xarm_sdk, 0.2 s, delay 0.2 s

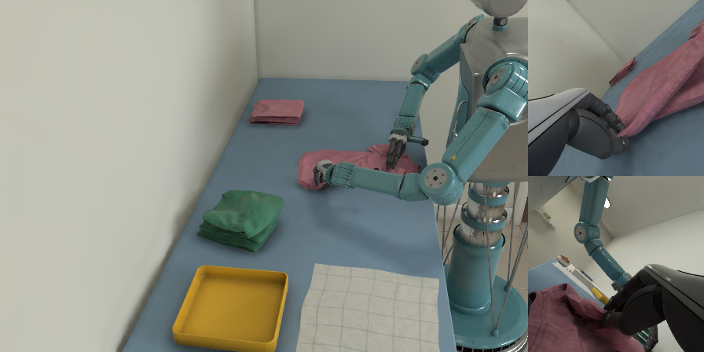R 323 21 55, 21 74 -64, 18 62 77, 0, tips 16 36 124, 21 49 125, 4 47 126. L 547 110 20, 22 -35 -91, -48 77 -42, 7, tips 16 -36 125, 21 -59 125, 4 -58 125. Base. Camera 429 1620 966, 17 -84 -52, -98 -18 -4
right.set_servo_cartesian([322.8, 21.5, 54.9, 130.1, -0.2, 163.9])
right.set_gripper_position(0)
right.move_thumb(15.5, 36.4, 124.4)
right.move_index(21.2, 49.2, 125.3)
right.move_middle(4.4, 47.4, 125.6)
left.set_servo_cartesian([546.6, 110.1, 19.8, -155.2, 0.0, -147.9])
left.set_gripper_position(64)
left.move_thumb(15.7, -36.2, 124.6)
left.move_index(21.0, -58.9, 125.4)
left.move_middle(4.1, -58.0, 125.2)
base.move(0.0, 0.0, 0.0)

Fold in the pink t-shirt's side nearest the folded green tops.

right.set_servo_cartesian([322.8, 21.3, 54.7, 130.1, -0.2, 163.9])
right.move_thumb(19.1, 71.4, 106.8)
right.move_index(18.4, 26.0, 112.8)
right.move_middle(5.1, 35.5, 118.5)
left.set_servo_cartesian([547.0, 108.8, 18.0, -155.3, 0.0, -147.9])
left.set_gripper_position(0)
left.move_thumb(14.9, -44.3, 124.6)
left.move_index(21.1, -50.5, 125.7)
left.move_middle(4.1, -50.2, 125.3)
